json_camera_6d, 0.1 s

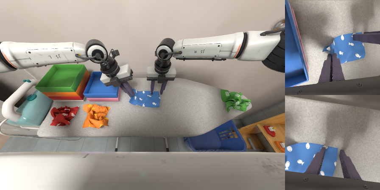R 84 -18 562, -1 58 82, 100 1 1, 44. L -58 -5 511, 36 54 76, 93 -20 -30, 3. Base. Head 0 55. Camera 1343, 0 -57 -82
{"right": {"position": [0.084, -0.018, 0.562], "rotation": [0.000, -0.816, 0.577, 1.000, 0.007, 0.011], "gripper": 0.044}, "left": {"position": [-0.058, -0.005, 0.511], "rotation": [0.005, -0.817, 0.577, 0.933, -0.204, -0.296], "gripper": 0.003}, "base": [0.000, 0.000, 0.000], "head": [0.001, 0.959]}

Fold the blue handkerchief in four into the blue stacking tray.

{"right": {"position": [0.084, -0.017, 0.564], "rotation": [0.000, -0.816, 0.577, 1.000, 0.002, 0.003], "gripper": 0.044}, "left": {"position": [-0.058, -0.005, 0.511], "rotation": [0.005, -0.817, 0.577, 0.933, -0.204, -0.297], "gripper": 0.000}, "base": [0.000, 0.000, 0.000], "head": [-0.001, 0.958]}
